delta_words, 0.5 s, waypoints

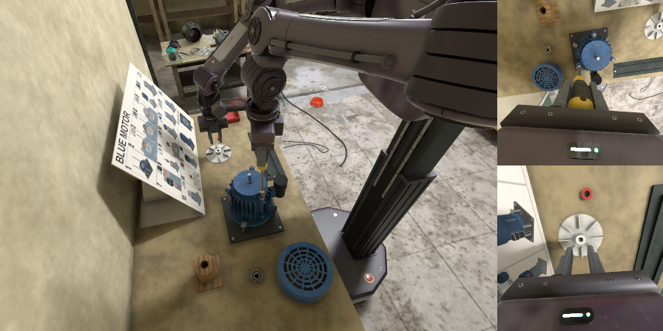R -158 737 794, 0 100 0, 97 0 23, 26. L 16 454 432, -1 100 2, -1 -2 100, 33. Base. Camera 821, -2 75 66, 100 3 0

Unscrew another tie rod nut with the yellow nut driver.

R away 1 tipaway 0 L left 13 up 4 away 10 cw 63 close 33 B500500500
